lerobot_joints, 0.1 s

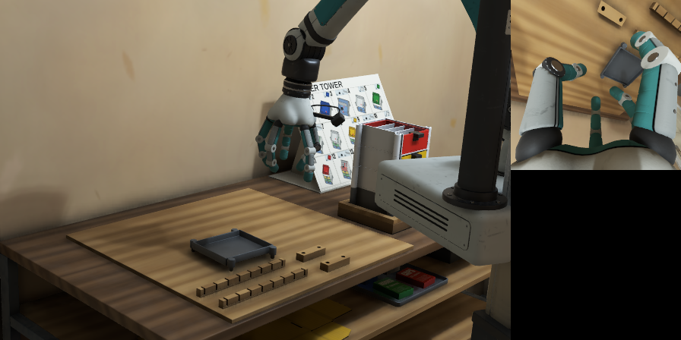R joints -20 29 107 8 41 -70, 552 204 989, 2 11 -99, 10 99 11, 52, tips 0 -36 146, 80 -26 147, 19 27 147, -19 26 147, -80 -26 147. Torso joints 745. Base. Camera -932 890 1447, 89 -37 -28, -37 -93 5
{"j1.pos": -19.9, "j2.pos": 29.0, "j3.pos": 106.6, "j4.pos": 8.1, "j5.pos": 41.4, "j6.pos": -70.3, "grip.pos": 33, "thumb_x.pos": 0.0, "thumb_y.pos": -36.5, "thumb_z.pos": 146.4, "index_x.pos": 79.6, "index_y.pos": -25.7, "index_z.pos": 146.6, "middle_x.pos": 19.5, "middle_y.pos": 26.6, "middle_z.pos": 146.8, "ring_x.pos": -19.4, "ring_y.pos": 26.4, "ring_z.pos": 146.8, "little_x.pos": -80.1, "little_y.pos": -26.0, "little_z.pos": 146.8, "t1.pos": 744.9, "forward.pos": 0.0, "left.pos": 0.0, "turn_left.pos": 0.0}

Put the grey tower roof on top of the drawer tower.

{"j1.pos": -24.1, "j2.pos": 32.1, "j3.pos": 105.8, "j4.pos": 11.0, "j5.pos": 39.1, "j6.pos": -76.1, "grip.pos": 33, "thumb_x.pos": 0.0, "thumb_y.pos": -36.1, "thumb_z.pos": 145.9, "index_x.pos": 79.7, "index_y.pos": -25.6, "index_z.pos": 146.5, "middle_x.pos": 19.5, "middle_y.pos": 25.9, "middle_z.pos": 146.8, "ring_x.pos": -19.4, "ring_y.pos": 26.3, "ring_z.pos": 146.8, "little_x.pos": -80.0, "little_y.pos": -25.9, "little_z.pos": 146.2, "t1.pos": 744.8, "forward.pos": -0.1, "left.pos": -0.2, "turn_left.pos": 0.0}
